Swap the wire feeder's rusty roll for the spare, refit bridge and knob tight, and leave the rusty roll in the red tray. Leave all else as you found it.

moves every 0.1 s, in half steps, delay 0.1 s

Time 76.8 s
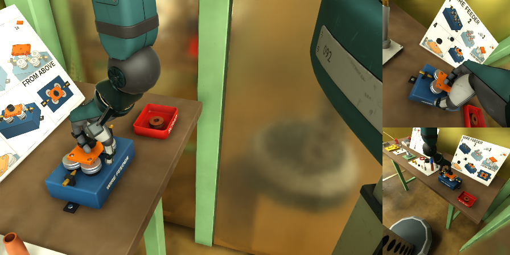C537 R452604370500600500416500555029t515514625i517574625m507544574e483464354

R482500518i498511500
R490498519500504500500i498506499
R494498523i498503500
R502500522500504500500i498498500
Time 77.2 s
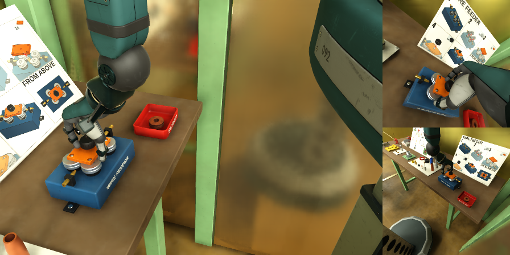C537 R449604373500600500417500555035t515514625i516585625m507544574e483464354

R506500519500504500500i500495500
R510500517500506500500i500493500
R516500514i501493500
R519500508500504500500i501494500
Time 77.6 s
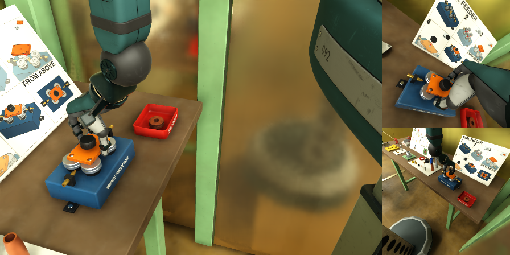C537 R450604377500600500419500558034t515514625i515583625m507544574e485464357

R521500504500504500500i501493500
R522502498i500492500
R523500493
R521500488i501491500
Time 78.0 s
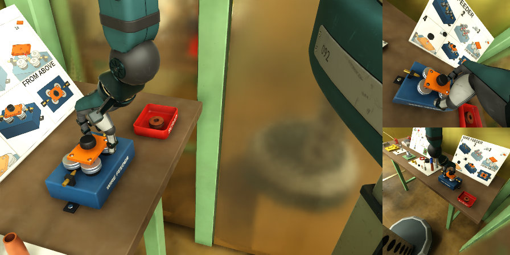C537 R453605378500600500420500560034t515514625i515583625m507544574e486464358

R516500482i502491500
R509500477
R503500475500496500500i503493500
R497502474500494498500
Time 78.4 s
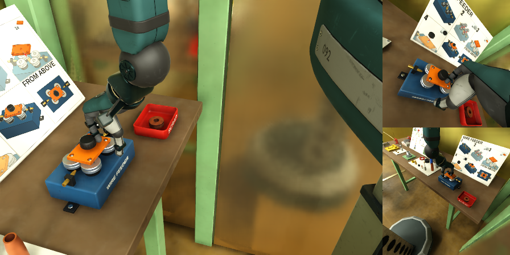C537 R457604376500600500421500561031t515514625i514576625m507544574e486464358

R491502475500494498500i502500500
R486502479500494500500i501503500
R480504484500494500500i501506500
R477504489500494500500i500508500
